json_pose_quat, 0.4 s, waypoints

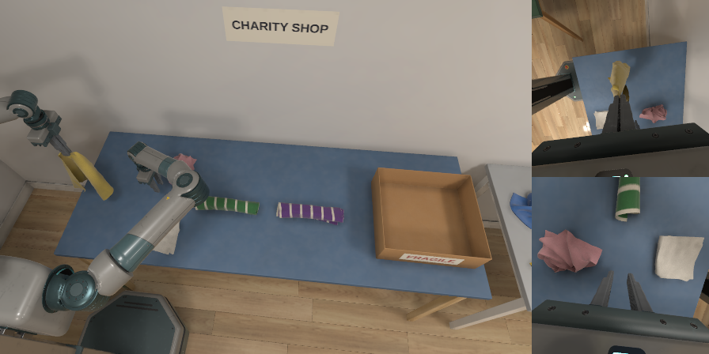R 615 -209 947, 0 0 -100, -100 8 0, 32. L 574 59 1231, 1 0 -100, 100 2 1, 2. Base. Camera -92 -808 2245, 53 7 -85, 11 -99 -2
{"right": {"position": [0.615, -0.209, 0.947], "rotation": [0.000, 0.677, -0.736, -0.002], "gripper": 0.032}, "left": {"position": [0.574, 0.059, 1.231], "rotation": [0.003, 0.700, 0.714, 0.001], "gripper": 0.002}, "base": [0.000, 0.000, 0.000]}

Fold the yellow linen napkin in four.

{"right": {"position": [0.615, -0.209, 0.946]}, "left": {"position": [0.563, 0.062, 1.254], "rotation": [0.003, 0.706, 0.708, 0.002], "gripper": 0.003}}
